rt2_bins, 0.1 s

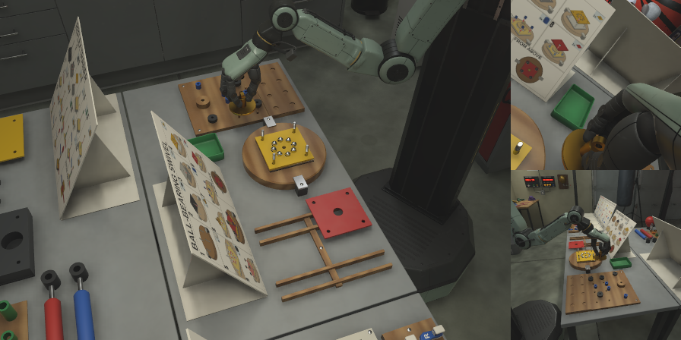R 486 -394 127, 0 -1 -100, 86 -50 1, 12, tips 19 38 149, 32 68 150, 9 70 150, -14 52 67. Base. Camera 1275 382 1071, -49 -45 -75, -67 75 -2

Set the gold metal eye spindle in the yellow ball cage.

0 128 146 128 128 128 128 255 128 128 128 128 128 128 128 128 128 128 128 128 128 128 128
